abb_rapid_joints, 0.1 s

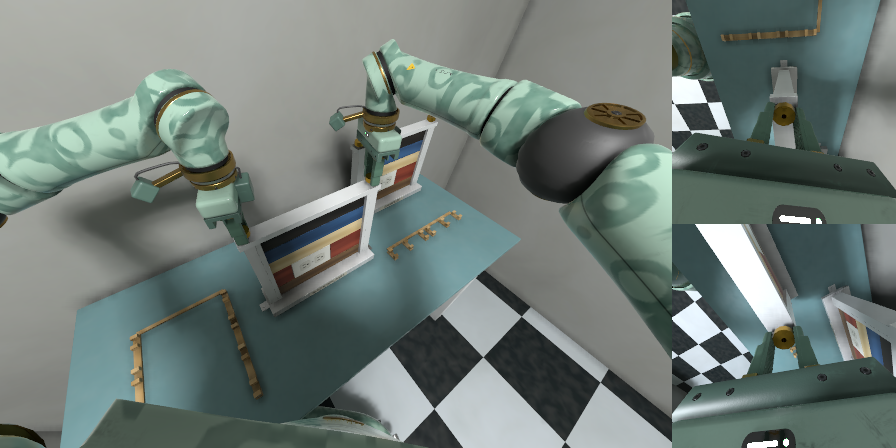R joints 103 -1 -95 44 -118 112 -106, 592 -23 307, -1 0 -100, 91 42 -1, 27. L joints 90 53 -74 124 -131 127 140, 390 217 307, 0 0 -100, 91 41 0, 27. Torso joints 349. Base. Camera 141 9 624, 67 8 -74, 12 -99 0
T_ROB_R: MoveAbsJ [103.2,-1.2,-94.6,44.1,-118.3,112.2,-106.5], vmax, fine, tool0;
T_ROB_R: g_MoveTo 27.1;
T_ROB_L: MoveAbsJ [90.5,53.0,-73.7,123.9,-131.4,127.1,139.8], vmax, fine, tool0;
T_ROB_L: g_MoveTo 27.2;
Set_torso [348.9];
Set_base [0.0,0.0,0.0];

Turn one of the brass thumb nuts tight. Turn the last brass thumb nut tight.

T_ROB_R: MoveAbsJ [103.0,-0.8,-94.3,44.8,-118.6,111.6,-104.2], vmax, fine, tool0;
T_ROB_R: g_MoveTo 19.3;
T_ROB_L: MoveAbsJ [90.5,53.0,-74.1,123.8,-131.3,126.6,137.9], vmax, fine, tool0;
T_ROB_L: g_MoveTo 19.3;
Set_base [0.0,0.1,0.0];
